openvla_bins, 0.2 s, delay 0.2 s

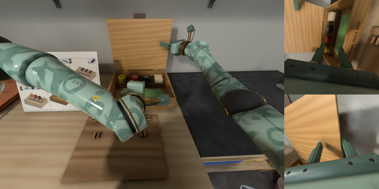R 142 -309 602, -56 -52 64, 82 -40 40, 54. L -7 -11 402, 13 -27 95, -5 96 28, 39. Base. Head 0 42. Camera 436, 0 -74 -67

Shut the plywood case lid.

129 130 126 132 125 124 115 128 128 128 128 128 128 90 128 128 128 128 128
